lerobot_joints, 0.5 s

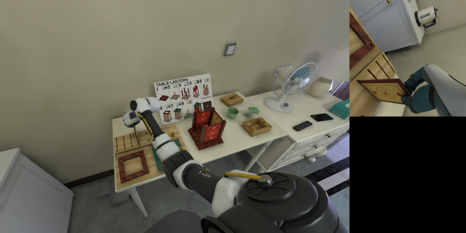R joints 39 2 71 32 -74 -85, 656 -172 161, 48 -13 -87, 26 97 0, 0, tips 15 39 124, 23 53 125, 6 53 125, -9 41 58, -20 38 54. Torso joints 445. Base. Head -34 43. Camera 62 -50 752, 60 -41 -69, -57 -82 0
{"j1.pos": 38.7, "j2.pos": 1.8, "j3.pos": 70.5, "j4.pos": 31.7, "j5.pos": -73.6, "j6.pos": -85.0, "grip.pos": 0, "thumb_x.pos": 14.7, "thumb_y.pos": 38.5, "thumb_z.pos": 123.6, "index_x.pos": 23.0, "index_y.pos": 53.0, "index_z.pos": 125.1, "middle_x.pos": 6.4, "middle_y.pos": 53.0, "middle_z.pos": 124.8, "ring_x.pos": -9.4, "ring_y.pos": 40.7, "ring_z.pos": 57.5, "little_x.pos": -20.4, "little_y.pos": 38.4, "little_z.pos": 54.2, "t1.pos": 444.7, "forward.pos": 0.0, "left.pos": 0.0, "turn_left.pos": 0.0, "pan.pos": -34.5, "tilt.pos": 43.2}

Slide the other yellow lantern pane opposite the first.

{"j1.pos": 40.8, "j2.pos": 1.8, "j3.pos": 75.9, "j4.pos": 30.7, "j5.pos": -80.1, "j6.pos": -81.1, "grip.pos": 0, "thumb_x.pos": 16.8, "thumb_y.pos": 49.9, "thumb_z.pos": 119.4, "index_x.pos": 22.0, "index_y.pos": 48.2, "index_z.pos": 122.9, "middle_x.pos": 5.4, "middle_y.pos": 47.7, "middle_z.pos": 122.0, "ring_x.pos": -9.6, "ring_y.pos": 40.4, "ring_z.pos": 57.8, "little_x.pos": -20.2, "little_y.pos": 39.1, "little_z.pos": 53.9, "t1.pos": 444.7, "forward.pos": -0.1, "left.pos": -0.1, "turn_left.pos": 0.0, "pan.pos": -34.4, "tilt.pos": 43.2}
